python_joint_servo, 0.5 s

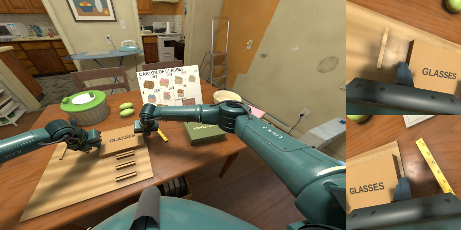R joints 77 6 -94 73 -114 62 65, 545 70 792, 31 23 -92, 16 -97 -19, 0. L joints 71 62 -89 103 -113 56 58, 508 289 793, 37 -12 -92, 17 -97 19, 0. Torso joints 334. Base. Head -9 40. Camera 112 -14 1272, 76 -12 -64, -16 -99 0
right.servo_j([1.339, 0.112, -1.648, 1.272, -1.993, 1.076, 1.126])
right.gripper.move(0.000)
left.servo_j([1.246, 1.087, -1.560, 1.797, -1.977, 0.982, 1.019])
left.gripper.move(0.000)
torso.move(0.334)
base.move(0.000, 0.000, 0.000)
head.move(-0.164, 0.697)

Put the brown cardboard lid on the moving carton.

right.servo_j([1.411, 0.184, -1.595, 1.384, -1.933, 1.144, 1.123])
left.servo_j([1.322, 1.072, -1.505, 1.872, -1.922, 1.098, 1.058])
